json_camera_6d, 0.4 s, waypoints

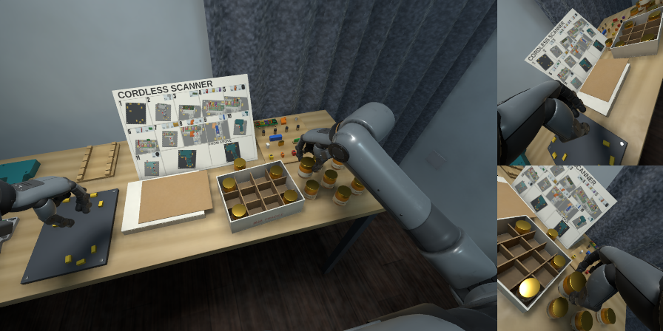R 174 -10 642, 1 67 74, -48 -64 59, 20, tips 17 22 123, 26 72 125, 6 45 63, -14 42 56. L -390 110 504, 0 69 72, -29 69 -66, 20, tips 16 -29 123, 25 -65 125, 6 -65 125, -13 -40 67. Base. Camera 611, 0 -67 -74
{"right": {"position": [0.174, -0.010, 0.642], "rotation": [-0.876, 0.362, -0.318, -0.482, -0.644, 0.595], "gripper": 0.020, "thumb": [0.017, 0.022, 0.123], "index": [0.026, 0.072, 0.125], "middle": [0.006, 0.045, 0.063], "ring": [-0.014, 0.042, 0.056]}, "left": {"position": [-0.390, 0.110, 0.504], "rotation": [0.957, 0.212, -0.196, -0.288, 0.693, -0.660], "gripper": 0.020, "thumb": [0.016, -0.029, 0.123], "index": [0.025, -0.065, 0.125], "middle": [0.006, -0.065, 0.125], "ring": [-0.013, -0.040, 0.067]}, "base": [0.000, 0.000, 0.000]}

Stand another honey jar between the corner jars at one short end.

{"right": {"position": [0.110, -0.001, 0.653], "rotation": [-0.815, 0.431, -0.387, -0.579, -0.599, 0.553], "gripper": 0.005, "thumb": [0.021, 0.045, 0.117], "index": [0.024, 0.049, 0.118], "middle": [0.006, 0.045, 0.064], "ring": [-0.013, 0.042, 0.057]}, "left": {"position": [-0.390, 0.111, 0.503], "rotation": [0.956, 0.215, -0.201, -0.294, 0.692, -0.659], "gripper": 0.019, "thumb": [0.016, -0.029, 0.123], "index": [0.025, -0.065, 0.125], "middle": [0.006, -0.065, 0.125], "ring": [-0.013, -0.040, 0.067]}, "base": [0.000, 0.000, 0.000]}
